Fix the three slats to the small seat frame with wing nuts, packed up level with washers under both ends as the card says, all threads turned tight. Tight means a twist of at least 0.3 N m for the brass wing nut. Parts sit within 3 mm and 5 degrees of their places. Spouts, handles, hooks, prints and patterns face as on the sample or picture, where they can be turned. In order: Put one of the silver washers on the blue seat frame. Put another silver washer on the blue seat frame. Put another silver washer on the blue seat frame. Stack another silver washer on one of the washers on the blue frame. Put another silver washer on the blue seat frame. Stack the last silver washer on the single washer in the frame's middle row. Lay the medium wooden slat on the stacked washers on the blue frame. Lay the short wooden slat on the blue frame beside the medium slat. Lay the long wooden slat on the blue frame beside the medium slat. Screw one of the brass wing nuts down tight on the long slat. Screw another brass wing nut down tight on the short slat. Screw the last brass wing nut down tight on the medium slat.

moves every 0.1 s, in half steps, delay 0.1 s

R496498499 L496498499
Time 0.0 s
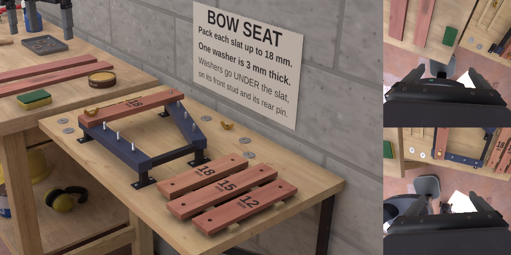C527 R412597559500600500580500440110e348555516 L355617637500600500580500440110e278560620

B501497499
B503491495
B506481490
B509471485
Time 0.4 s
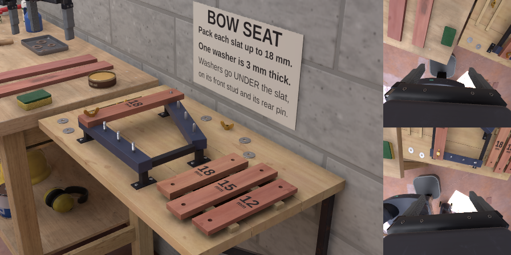C527 R414597557500600500580500440110e350555515 L358616635500600500580500440110e280560620

B512463481
B514455477
B515448473
B517442470
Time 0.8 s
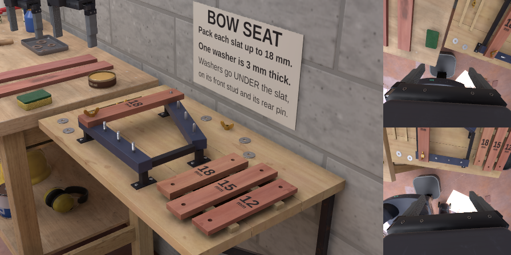C527 R431597543500600500576500435110e363555506 L380617624500600500576500435110e299560614

B518439468
B519437467
B519435466
B519435466
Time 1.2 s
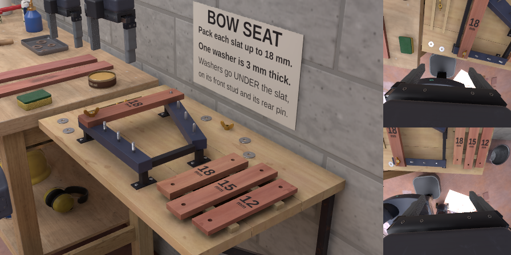C527 R456597518500600500569500428110e384555488 L413616603500600500569500428110e331560602

B519437467
B518439468
B517444471
B515451475
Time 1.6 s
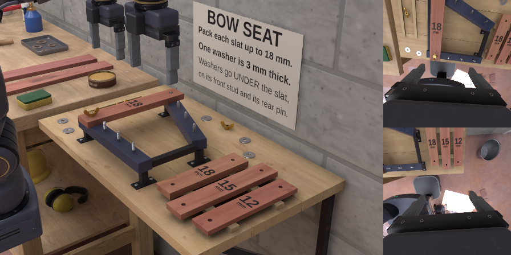C527 R478597490499600500562500421110e403555468 L444617579500600500562501421110e362560586

B513457478
B510466482
L494498503 B508474486
B505484491
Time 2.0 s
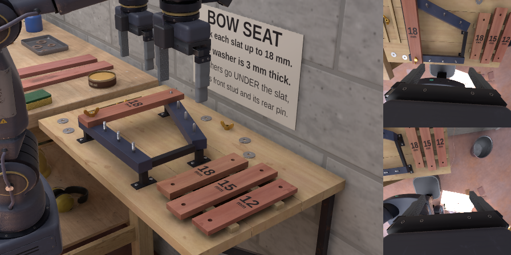C527 R490597471500600500556500417110e415555452 L462616563500600500556500417110e383560573

B503493496
hold
hold
hold
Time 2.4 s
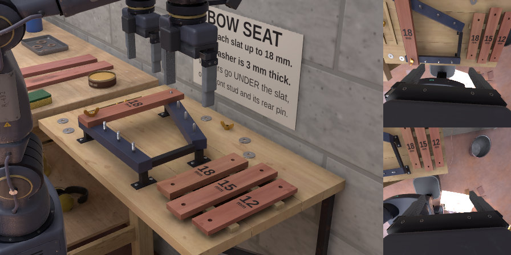C527 R492597468500600500556500417110e418555449 L465616560500600500556500417110e387560571

hold
hold
hold
hold
E507500
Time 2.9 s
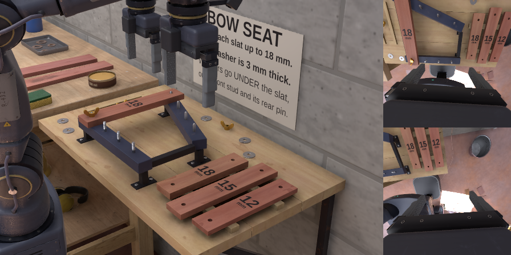C527 R493597468500600500555500417110e419555449 L465617560500600500556500417110e388560570

E529500
E561501
E592501
E611501
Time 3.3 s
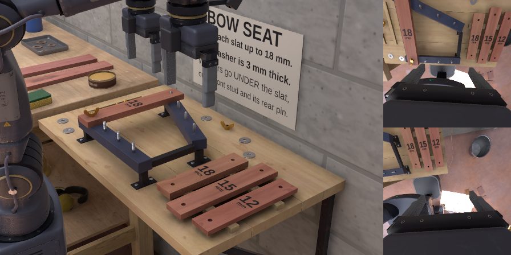C527 R493597468500600500555500417110e419555449 L465616560500600500556500417110e388560570

E613501
E593501
E560500
hold
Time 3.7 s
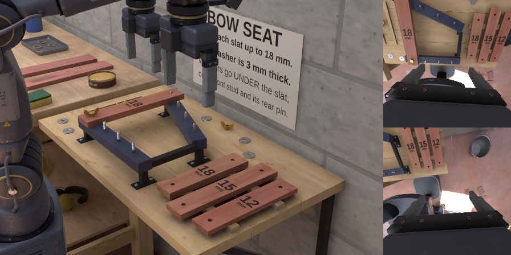C527 R493597468500600500556500417110e419555449 L465616560500600500556500417110e388560570

hold
hold
hold
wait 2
L486498508500500500460
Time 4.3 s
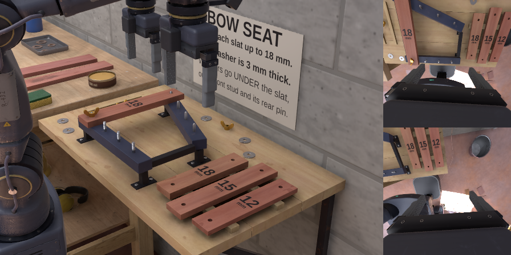C527 R493597468500600500555500417110e419555449 L465616560500600500556500417110e388560570

L471500520500500500460
L448500540500500500460
L431502556
L420506563500498500500
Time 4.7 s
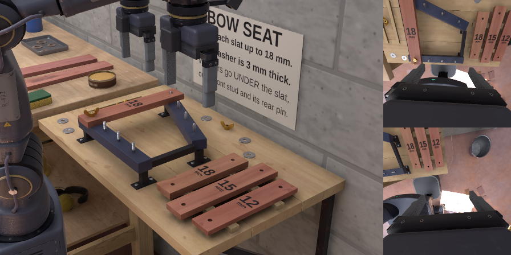C527 R493597468500600500556500417110e418555449 L460617565500600500556500417110e382558573

L415510567
L413516567500498500500
L413522567500498500460
L418528567500498500460
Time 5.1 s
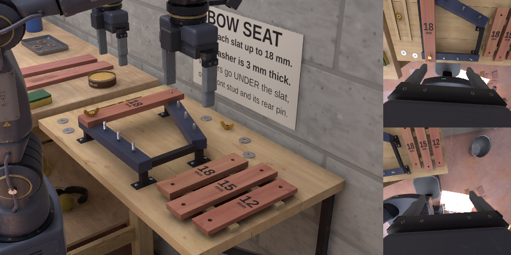C527 R492597468500600500556500417110e419555449 L442619579500600500557500418092e364554580

L420534563500498500471
L420544563
L424550559502498501500
L429560555
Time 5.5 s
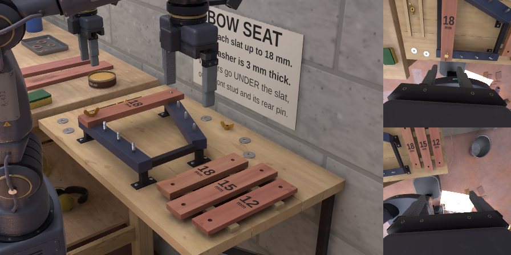C527 R492597468500600500555500417110e419555449 L425627593501600500558499418048e348554583

L434568550
L441578545500498500500
L449586538
L458592534
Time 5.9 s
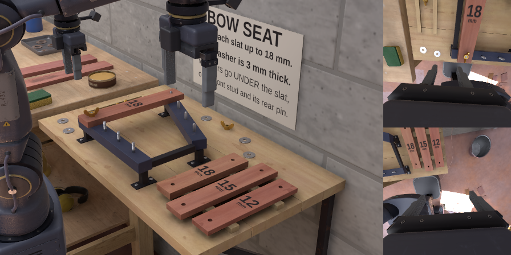C527 R492597468500600500556500417110e419555449 L411643604500600500559500419048e341555583

L467596527
L474600518500498500500
L480600512
L487586507
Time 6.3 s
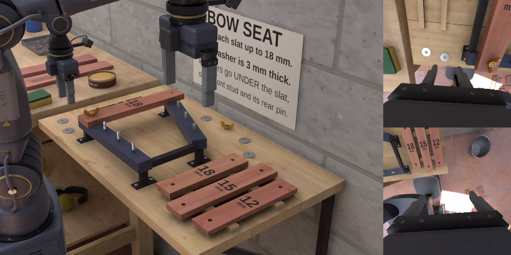C527 R492597468500600500555500417110e419555449 L403664610500600499559500420048e348556586

L494572503
L496548503
L496530500
L498510499
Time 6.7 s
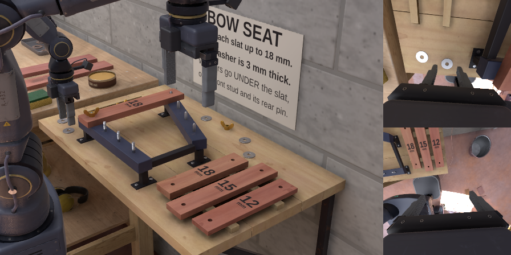C527 R493597468500600500556500417110e419555449 L402680612500600500560500420048e360558592

L498502499
hold
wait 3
L498498499
L498496499
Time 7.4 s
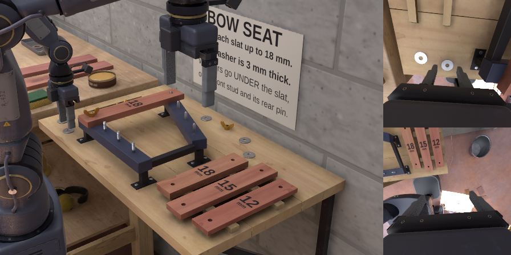C527 R492597468500600500556500417110e419555449 L401682612500600500560500420048e362559592

hold
hold
hold
L498510499
L498522499
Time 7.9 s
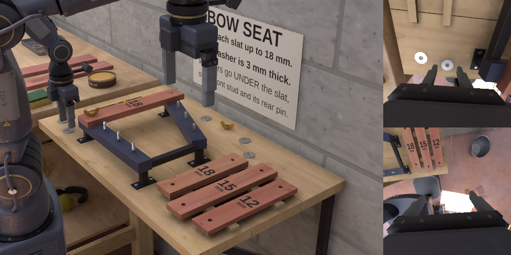C527 R492597468500600500556500417110e419555449 L401682612500600500560500420048e361559592

L498524499
L498520499
L498516499
L498510499
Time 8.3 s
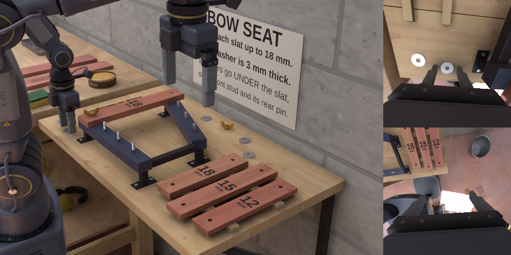C527 R492597468500600500556500417110e419555449 L402686612500600500560500420048e366560594

hold
hold
L498502499500500500482
hold
hold
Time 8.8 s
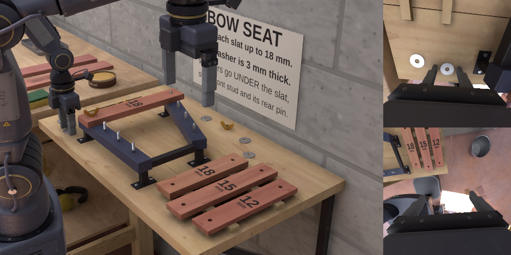C527 R492597468500600500555500417110e419555449 L402688611500600500560500420048e367561595

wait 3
L498502499500500500497
hold
hold
R501504510500500500460 L498488499
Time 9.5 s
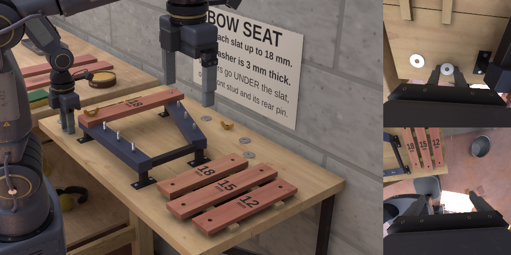C527 R492597468500600500556500417110e419555449 L402688611500600500560500420033e367561595

R506510526501500498460 L498472499
R513518551502500496460 L501446498
R521528571502500496500 L502422496
R526534585502498496500 L504406493
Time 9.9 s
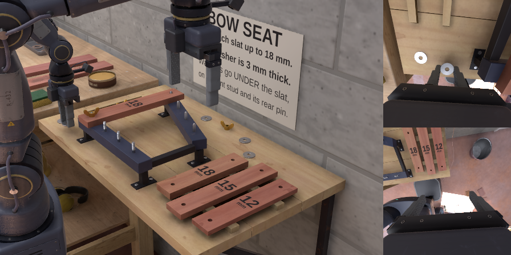C527 R495600476501600500555500417108e421556449 L402679611500600500560500420033e362558592

R528536591505498496460 L508402490
R528538591506500494462 L516408479
R530538592504500493500 L527418467
R530540592504498493500 L541446454
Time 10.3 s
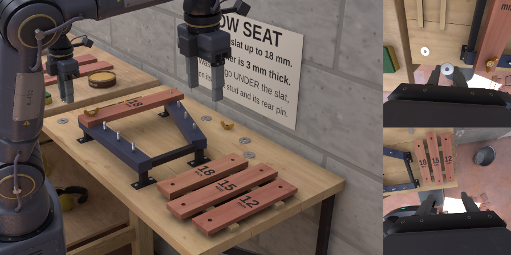C527 R502609496504600503556500417069e431557453 L405659608500600500560500420033e346555585

R530540592506498494500 L551476444
R528540591506500494500 L560494432
R529542593506500494500 L566498425
R530542592506498494500 L570500422
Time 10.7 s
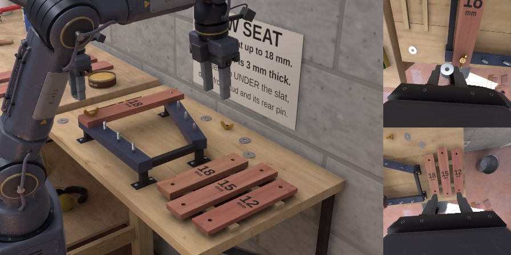C527 R509618517508599506556500417048e443560461 L417654595500600500560500420033e349555584

R529542589505498491500 L565500426
R528544591505500491500 L558500431
R528544591506500494500 L550500443
R529546589506498494500 L536508460e544502483
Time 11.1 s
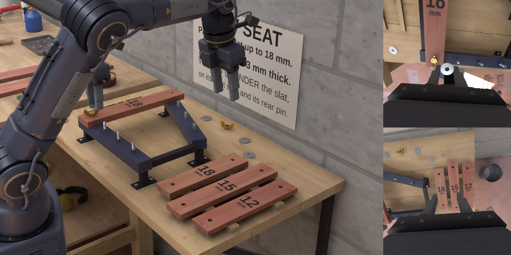C527 R515628537513599509557500418048e453564472 L431654580500600500560501420033e363555582

R528548586505498491500 L520518477
R525548587505498491500 L507522488
R525550587506500494500 L500520496
R526552585506500494500 L498510499
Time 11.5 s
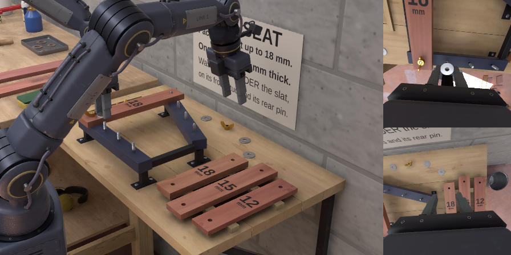C527 R522639556518598513558500419048e462572486 L435658575500600500560500420033e370556579

R526556585506498494500 L497504501
R526556581504498493500
R526558578504500493500
R525564575504500493500
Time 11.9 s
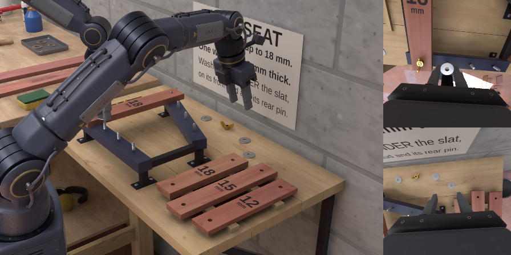C527 R528652575522596516559500419048e468583501 L435659575500600500560500420033e371556580

R522570572506498494500
R520576563506498494500
R519578554504500493500
R514568537503500495500
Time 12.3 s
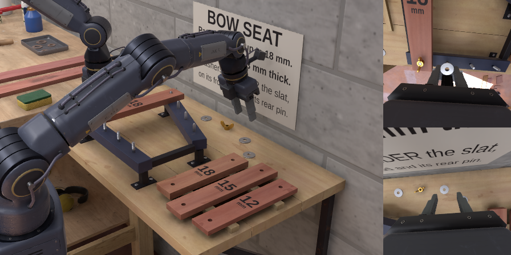C527 R533668590525595519559500419048e471598516 L435659575500600500560500420033e371556580

R508558523
R504542509504500497500
R501526503
R498510499
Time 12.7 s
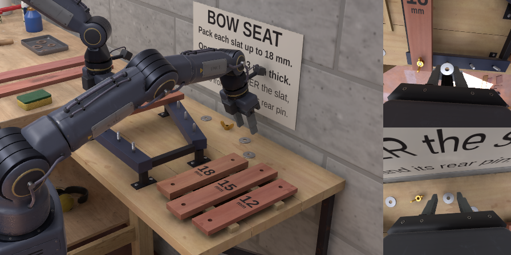C527 R535680595527594520559500419048e472609522 L435659575500600500560500420033e371556580

hold
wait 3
R497496496
R496496495
hold
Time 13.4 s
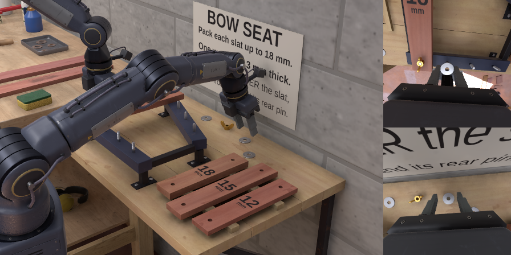C527 R535681595527594521559500419048e472609522 L435659575500600500560500420032e371556580

hold
hold
R501510498 L501506498
R501522498498498499500 L501512498
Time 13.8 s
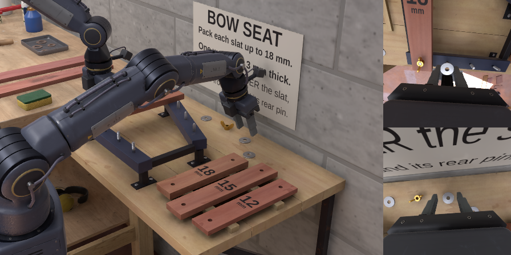C527 R535681595527594521559500419048e472608521 L435659575500600500560500420032e371556580

R501526498 L500514500
R499522497 L498512499
R499516497 L498510499
R498510499 L498512499
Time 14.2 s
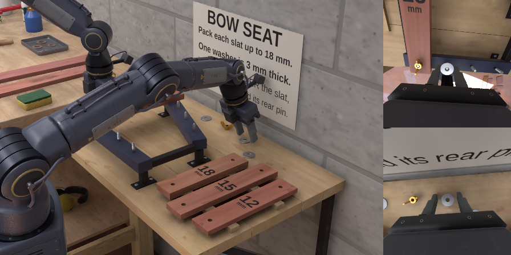C527 R535686595528594520560499420048e473611522 L436662575500600500560500420032e373556580

R498504499 L498518499
L496522498
L498524499
L498522499
